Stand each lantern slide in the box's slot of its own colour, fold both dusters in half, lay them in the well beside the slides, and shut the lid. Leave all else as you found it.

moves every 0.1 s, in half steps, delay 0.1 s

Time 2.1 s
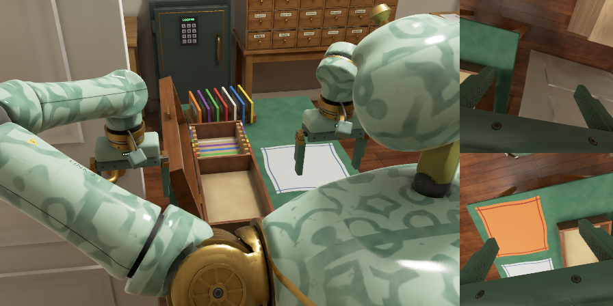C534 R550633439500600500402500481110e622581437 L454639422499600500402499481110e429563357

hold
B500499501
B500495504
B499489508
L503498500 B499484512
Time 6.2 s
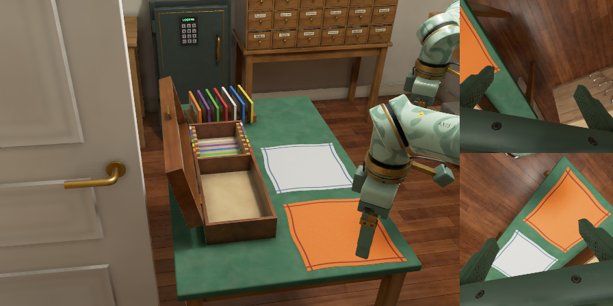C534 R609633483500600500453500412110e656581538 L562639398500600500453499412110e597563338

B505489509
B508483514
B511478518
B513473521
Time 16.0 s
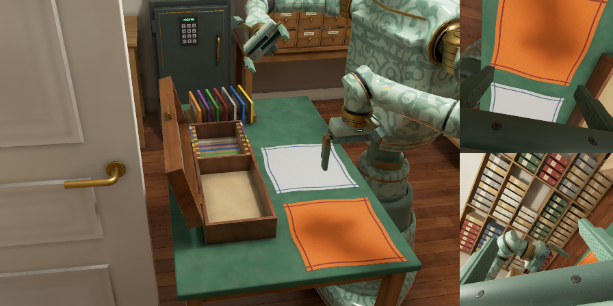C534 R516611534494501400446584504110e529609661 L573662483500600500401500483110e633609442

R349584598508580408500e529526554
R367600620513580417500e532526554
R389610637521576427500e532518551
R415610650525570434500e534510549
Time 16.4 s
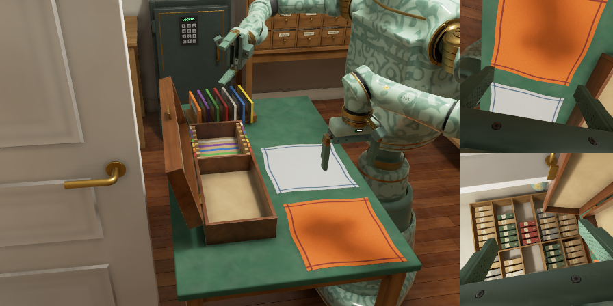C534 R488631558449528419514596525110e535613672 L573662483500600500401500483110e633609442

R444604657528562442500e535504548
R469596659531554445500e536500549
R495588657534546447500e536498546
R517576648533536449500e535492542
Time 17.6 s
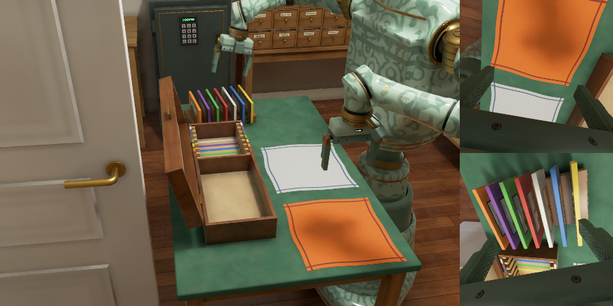C534 R501664633485598490594517528110e555609695 L573662483500600500401500483110e633608442

R540494545510498477500
R533492535508498483500
R524494524505500486500
R518496516504500490500
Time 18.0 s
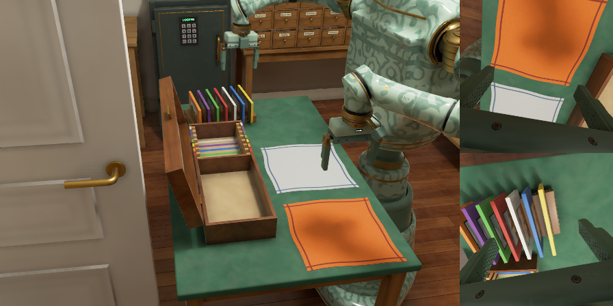C534 R508663641499600496596503530110e558606697 L573662483500600500401500483110e633608442

R510498509
hold
hold
hold
R501504501499500499494
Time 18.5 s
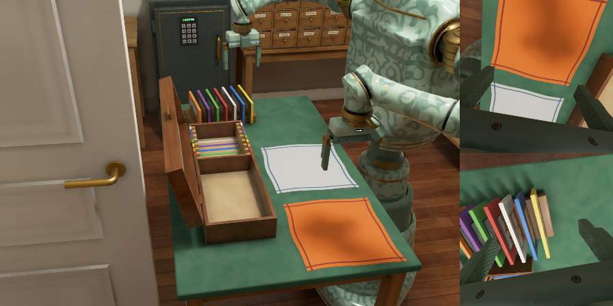C534 R510663642500600497595500530110e558606697 L573662483500600500401500483110e633608442

R501510501499500499477
R501518501
R501526499500498500482
R501530499
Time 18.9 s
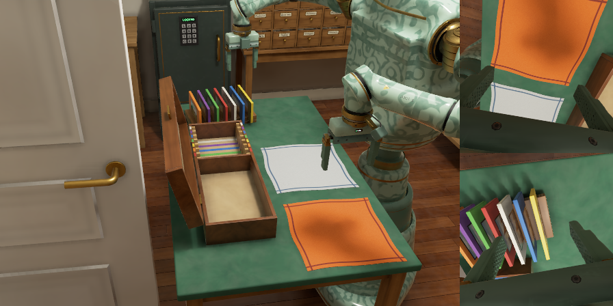C534 R510666642501600496595500530072e558607697 L573662483500600500401500483110e633608442

R501532499501500499481
R500532500
R501536501500500500476
R501544501
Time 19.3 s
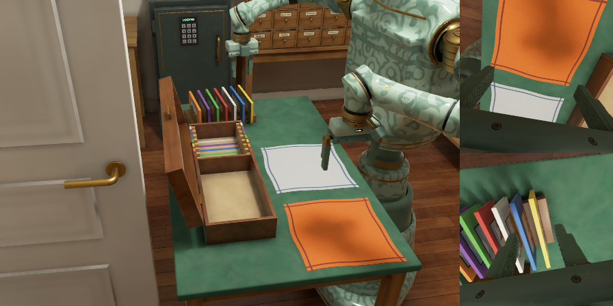C534 R510673642502600497595499530035e558609696 L573662483500600500401500483110e633608442

R503552500500498500497
R501558499
R500556500
R501542501
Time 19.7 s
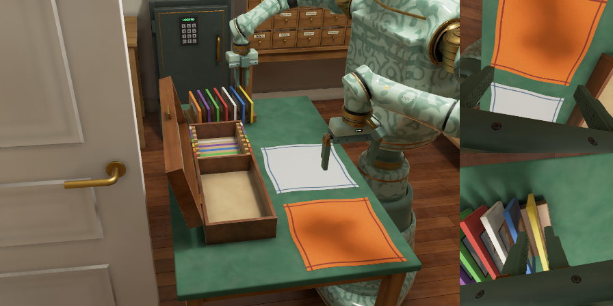C534 R510685642503600497595499531023e557613695 L573662483500600500401500483110e633608442

R501524501
R500510500
R500502500501500501477
hold
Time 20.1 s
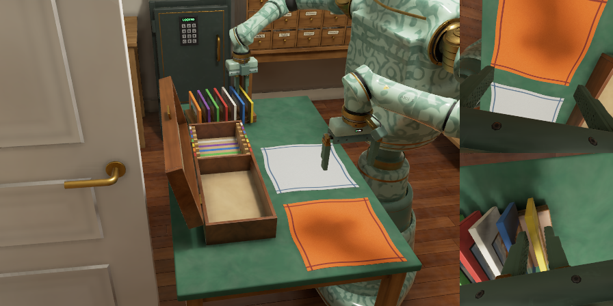C534 R510690642502600497595499531023e556615694 L573662483500600500401500483110e633608442

hold
hold
R500496500
R500484500
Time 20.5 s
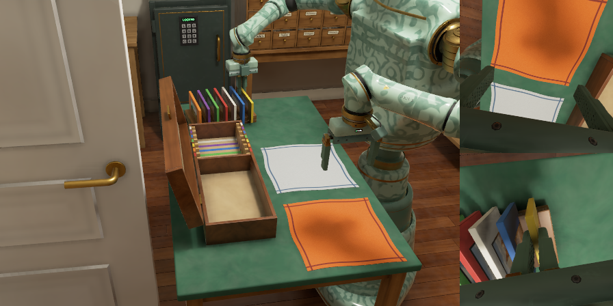C534 R510690642502600498595499531008e556615694 L573662483500600500401500483110e633608442

R501466499
R501438499
R500414500
R501400496499504499500
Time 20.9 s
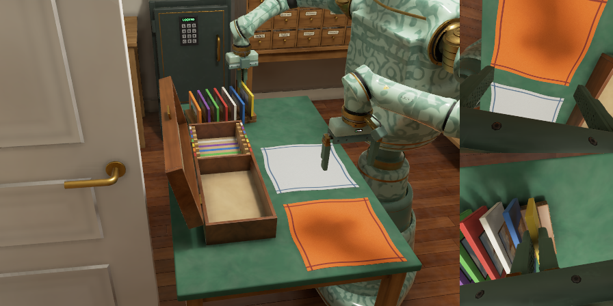C534 R510678642501600498595499531008e557610696 L573662483500600500401500483110e633608442

R501402484499510499500
R498430452499528499500
R495464417497546497500
R492486396496558499500
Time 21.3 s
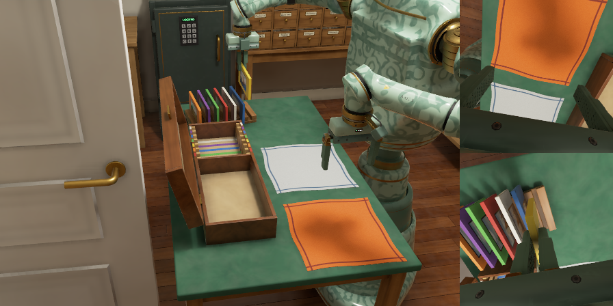C534 R510663633501600496599499512008e552610692 L573662483500600500401500483110e633608442

R492494390496562499500
R495496390494562500500
R493496391496562502500
R493496391496562502500
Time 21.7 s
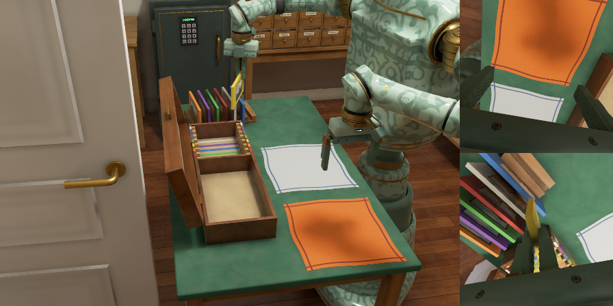C534 R508662610499600494594499467008e540615678 L573662483500600500401500483110e633608442

R493496391496564502500
R493496391496564502500
R493496391494562503500
R494496394496562504500
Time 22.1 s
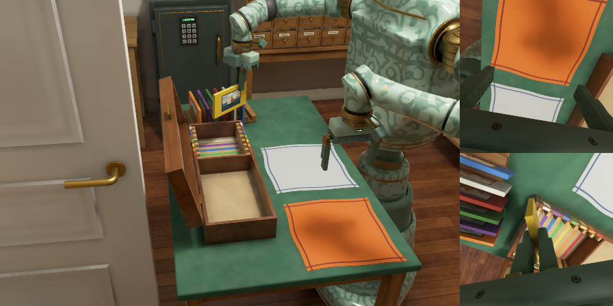C534 R506662586494600493570499428008e529615659 L573662483500600500401500483110e633608442

R494498394496562504500
R494498394497562503500
R494500400497560503500e484494396
R495516420499548504500
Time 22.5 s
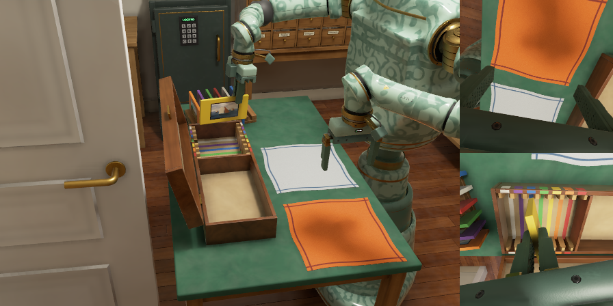C534 R505662564489599496531500405008e524612637 L573662483500600500401500483110e633608442

R498534449499532504500
R499534477499516501500
R500526494 L500498503
R500512500
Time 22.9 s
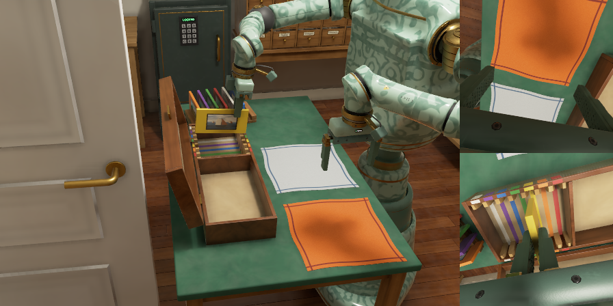C534 R504668557487599498517500401008e524615629 L573662483500600500401500483110e633609442

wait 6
R501498501
hold
hold
R497518503
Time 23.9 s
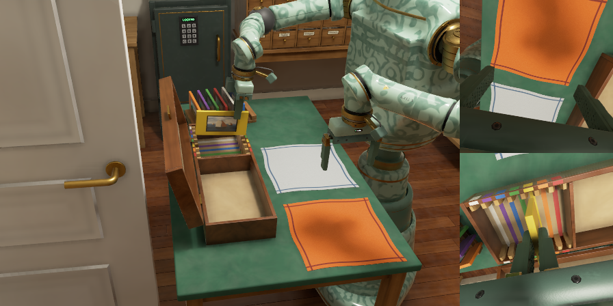C534 R504668557487599498517500401008e525616629 L573662483500600500401500483110e633609442

R495536506
R497536506500500503500
R503524503
R509512502500500500500
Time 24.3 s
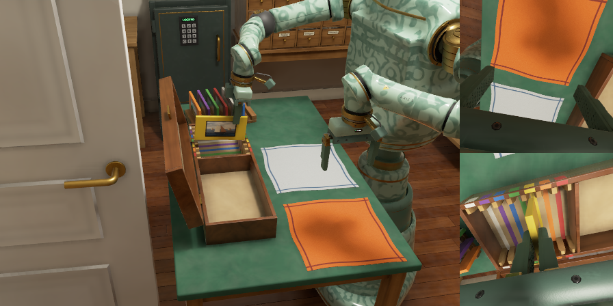C534 R504675558486599498517500401008e525620630 L573662483500600500401500483110e633609442

R510508501500500497500
R504508501500500494500
R500510500501500493500
R497518500502500491500
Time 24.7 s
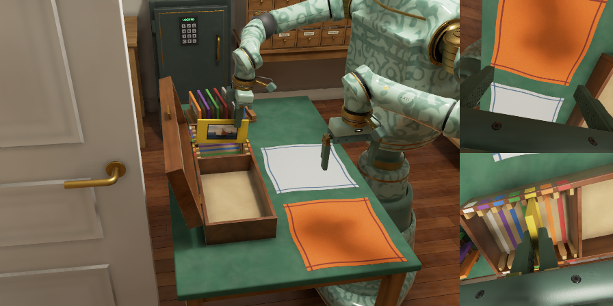C534 R505677558489599498517500401008e526621629 L573662483500600500401500483110e633609442

R496526499501500490500
R494538500501500490500
R493546499501500493500
R493546499501500496500
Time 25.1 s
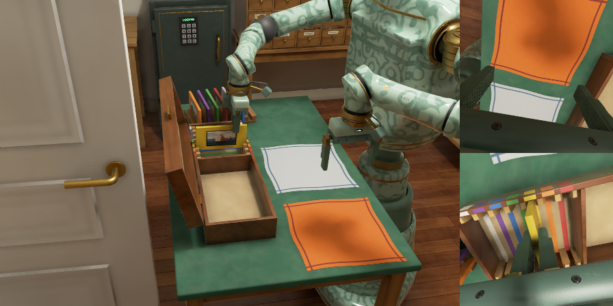C534 R503684558496600499517500401008e527625626 L573662483500600500401500483110e633609442

R496538499
R497522500
hold
hold
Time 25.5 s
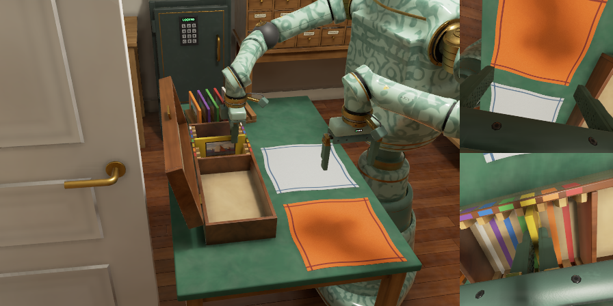C534 R503690557497600500517500402008e528627625 L573662483500600500401500483110e633608442

hold
R497500500500500500511
R497502500
hold
R501496501
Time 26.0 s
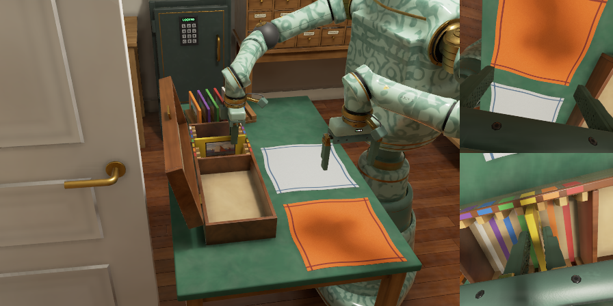C534 R502691557497600500517500401019e528628625 L573662483500600500401500483110e633609442

R503482500
R501466501
R500442506500498500500
R499424518500490500500
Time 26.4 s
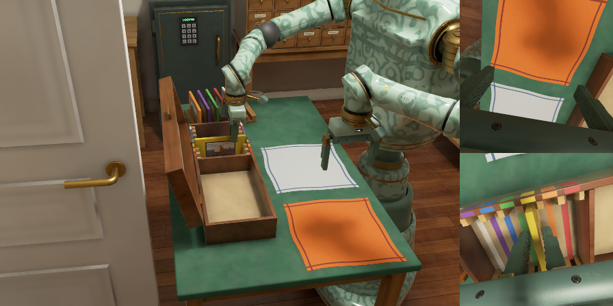C534 R502686558497600500517500402019e527624626 L573662483500600500401500483110e633609442

R501434550500472500500
R502458581500452500500
R501480600500440500500
R499492608500436500500
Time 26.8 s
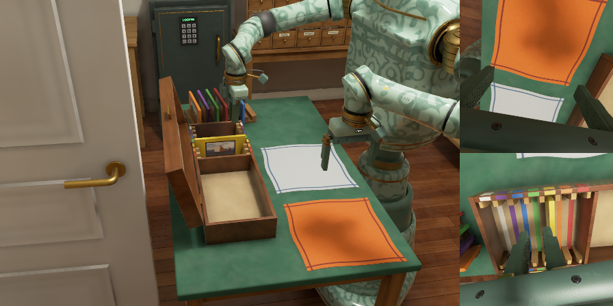C534 R502674569496600498541500409019e526620642 L573662483500600500401500483110e633609442

R501498609503436500500
R501500609503436500503
R501500609500436500500
R501500609500436500500
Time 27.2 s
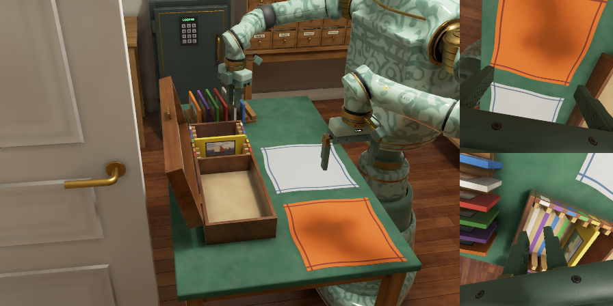C534 R502673592497600497578500437022e532620663 L573662483500600501401500483110e633609442

R502500607503438500500
R502498607503436500500
R501498606500436500500
R501498606500436500500
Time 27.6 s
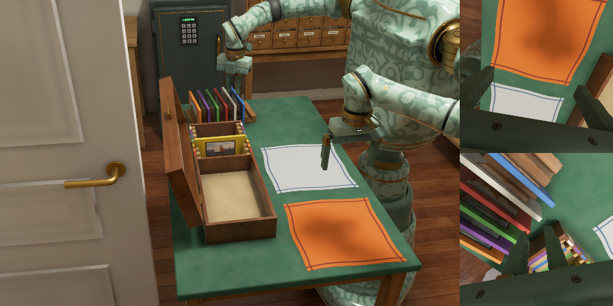C534 R502673615499600496598500479022e542618680 L573662483500600500401500483110e633609442

R501500603501440501500
R502500596501444501500
R501498574501456499500
R501498547501470499500
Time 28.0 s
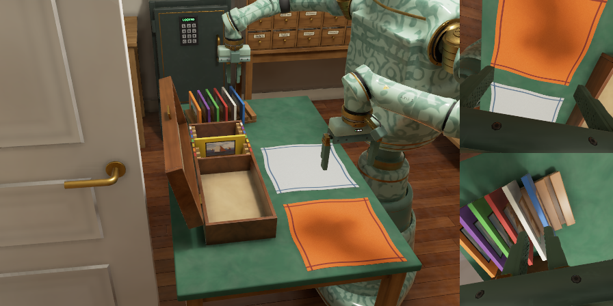C534 R502673636500600496598501521022e552613691 L573662483500600500401500483110e633609442

R500500521
R502500507500496500500
hold
hold
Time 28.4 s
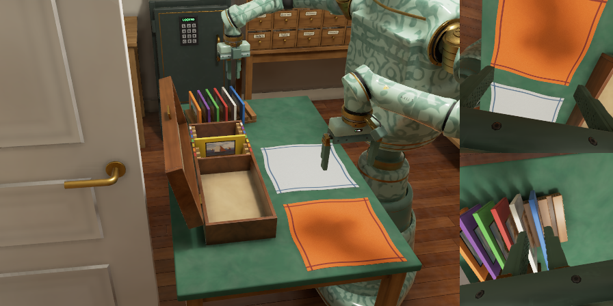C534 R502673640501600496595500530022e553612692 L573662483500600500401500483110e633609442

hold
hold
R500500497
hold
hold
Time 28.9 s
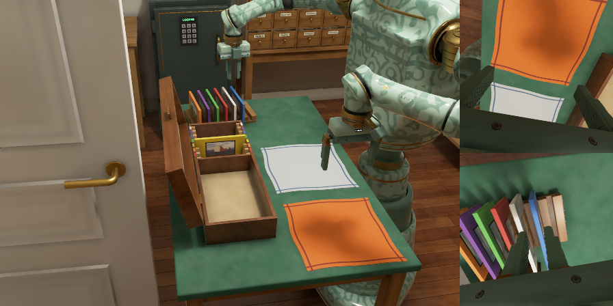C534 R502673639501600496595500530022e553612692 L573662483500600500401500483110e633609442

hold
R501510501
R501522501
R501540501503498500500
R501554501
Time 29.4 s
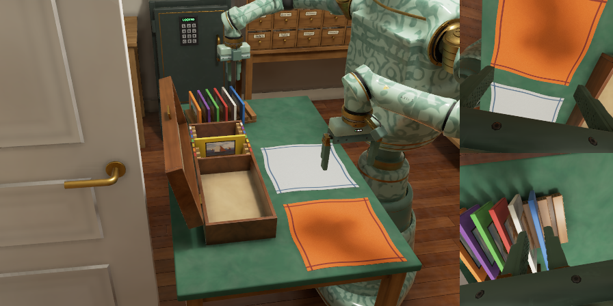C534 R502676640501600497595500530022e553614692 L573662483500600500401500483110e633608442

R500558500
R500548500
R500536500
R501522501
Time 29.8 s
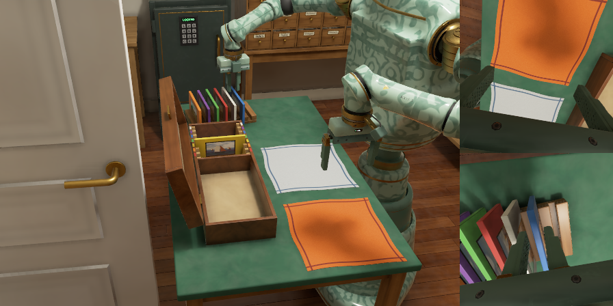C534 R502688640501600498595499531022e552618690 L573662483500600500401500483110e633609442

R501510501
R501502501500500500478
hold
hold
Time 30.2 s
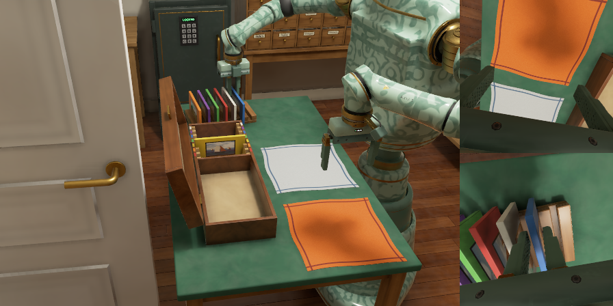C534 R503690640501600497595499531008e552619690 L573662483500600500401500483110e633609442

hold
R500496500
R500484500
R500466500
R501438499
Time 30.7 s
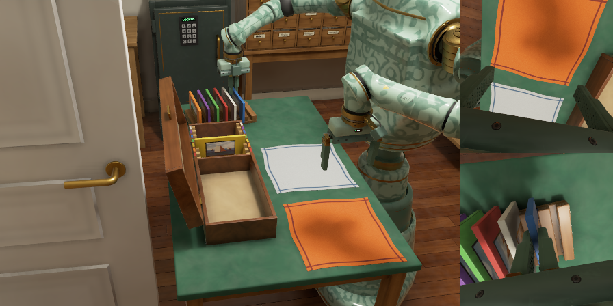C534 R502688640501600498595499531008e552618690 L573662483500600500401500483110e633609442

R501412499
R501400496500504500500
R502402486500510500500
R501432460499528499500
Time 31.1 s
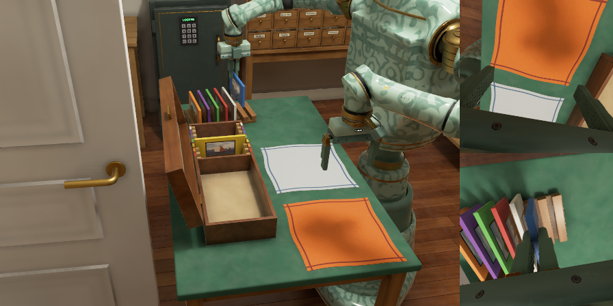C534 R503667638500600498596500528008e552611692 L573662483500600500401500483110e633609442

R500468435496546499500
R499490415496556499500
R500498411496560499500
R500500411494562500500
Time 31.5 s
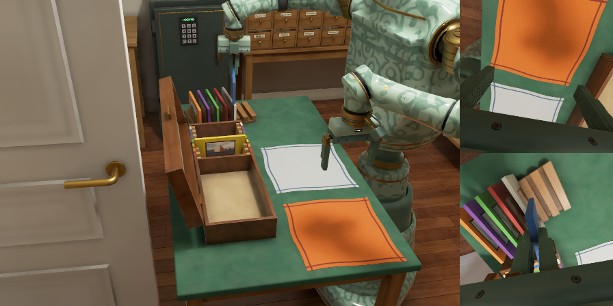C534 R502663622500600495599500489008e544613684 L573662483500600500401500483110e633609442

R500502414493562502500
R499502412496562502500
R499500412496562502500
R499500412494562503500
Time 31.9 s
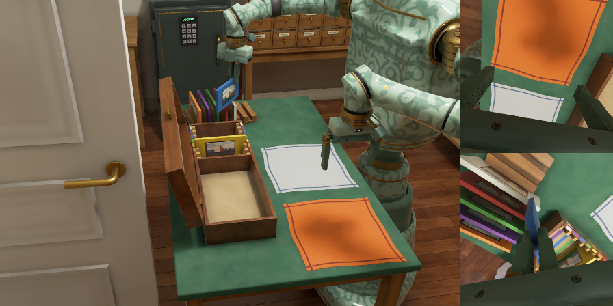C534 R502664604496600494585500447008e536615672 L573662483500600500401500483110e633609442

R499500412496564504500
R500500414497562503500
R500502414497562503500
R499502415496562504500e474502422
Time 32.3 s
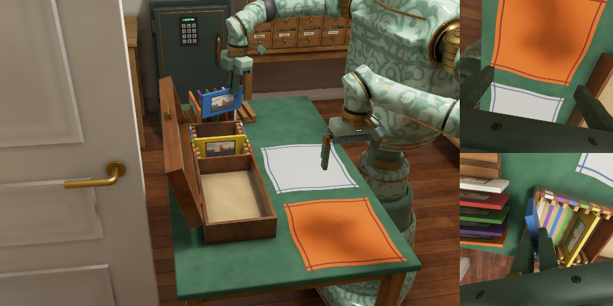C534 R502665585490599495552501415008e528615657 L573662483500600500401500483110e633608442

R499506421496560504500
R500520438497546503500
R501532457500532503500
R500534479499516501500
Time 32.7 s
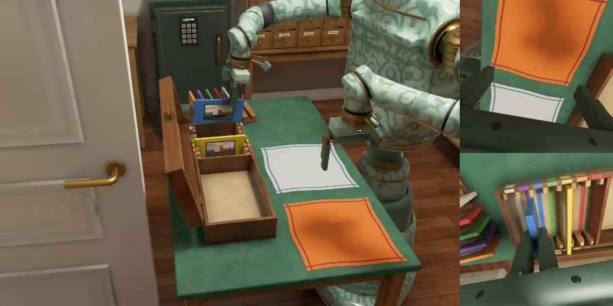C534 R501669572487599499520501402008e525616643 L573662483500600500401500483110e633609442

R500524494499506501500
R501512501
hold
hold
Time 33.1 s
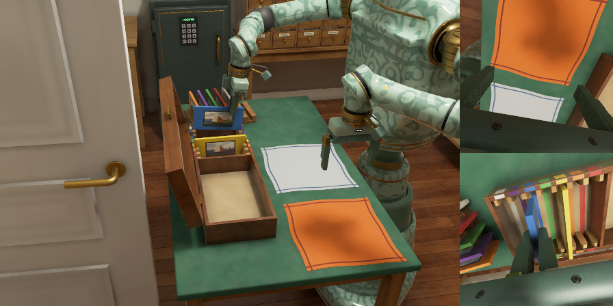C534 R501672571486599498517501401008e526618642 L573662483500600500401500483110e633609442

hold
hold
hold
R500498503
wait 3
R500502500
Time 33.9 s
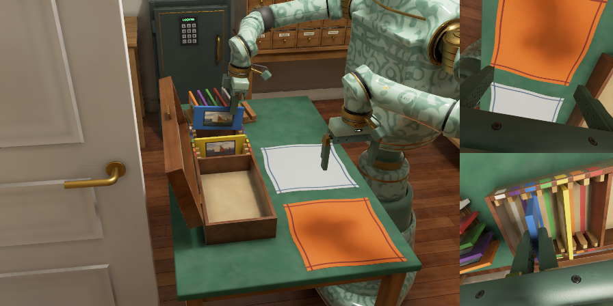C534 R501672571486599498517501401008e526618642 L573662483500600500401500483110e633609442

R501508499499500499500
R504514498
R504518501
R507514501
